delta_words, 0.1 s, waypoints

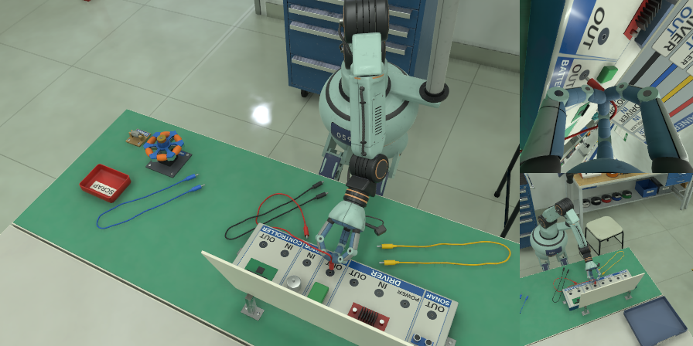R 72 1095 661, -43 52 -74, -25 -85 -46, 1, tips 0 -9 130, 8 0 135, -8 0 135. Base. Camera 1191, -7 75 66, 100 9 0

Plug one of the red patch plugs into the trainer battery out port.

R left 3 down 7 near 4 open 19t500515488i471487469m529488470 B500500500
